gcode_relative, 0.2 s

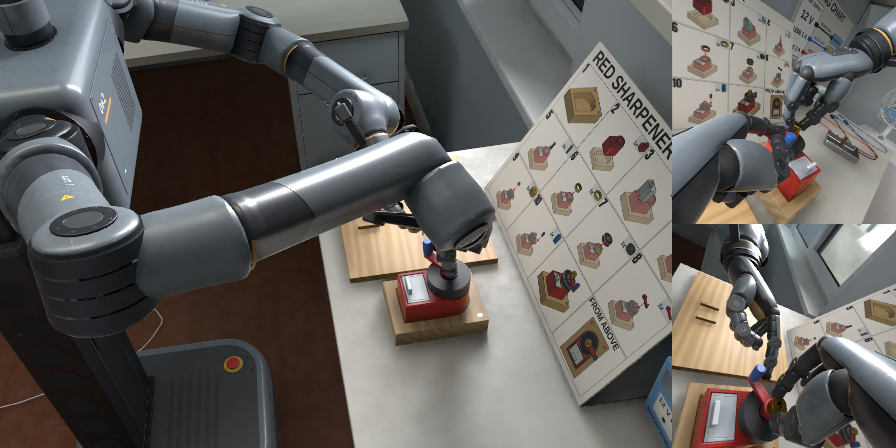R 568 -274 995, -1 -1 -100, 49 87 -1, 3, tips 15 33 123, 25 60 125, 6 44 65, -13 41 57. L 504 -198 969, -36 -81 -47, -91 41 0, 0, tips 35 -77 94, 30 -110 121, 6 -40 65, -13 -37 60. Base. Camera 389 -866 1690, 3 70 -71, 99 -12 -7

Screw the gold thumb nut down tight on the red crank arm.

T1 G91 G1 X-1.2 Y-1.7 Z-0.1 A0.0 B-0.1 C-15.9 S0.0
T1 M100 (middle) 0.0 1.0 -1.5
